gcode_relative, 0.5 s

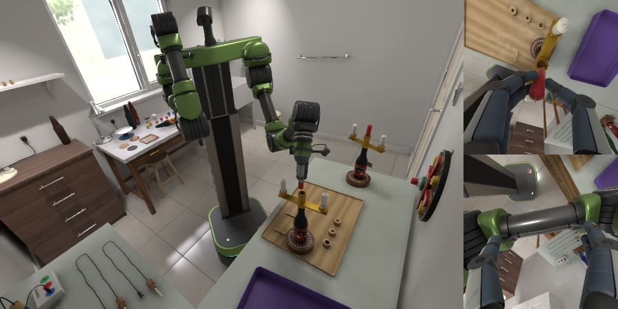R 276 -200 1448, 0 0 -100, 100 0 0, 126, tips 0 -75 146, 12 74 147, -12 74 147. L 665 134 1141, 0 0 -100, 81 -59 0, 8, tips 0 13 144, 12 -13 146, -12 -13 146. Base. Camera 1209 -220 1662, -83 17 -53, 28 95 -13

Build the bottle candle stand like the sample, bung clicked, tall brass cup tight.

T1 G91 G1 X0.0 Y0.2 Z0.0
T2 G91 G1 X0.0 Y-2.2 Z-2.6 A-0.1 B0.1 C-0.5 S0.0
T2 M100 (thumb) 0.0 1.3 1.4
T2 M100 (index) 0.0 1.1 -0.4
T2 M100 (middle) 0.0 2.0 -0.6
